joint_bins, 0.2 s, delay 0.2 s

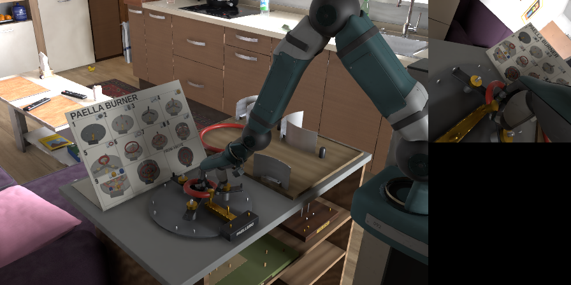R joints 77 35 125 -20 -6, 188 -487 69, -5 -7 -100, 32 -95 5, 12, tips 16 34 123, 24 63 126, 5 58 125. Torso joints 653. Base. Camera 893 243 751, -62 -64 -46, -72 69 1

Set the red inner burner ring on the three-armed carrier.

128 127 128 130 128 1 128 128 128 128 128 128 128 128 128 128 128 128 128
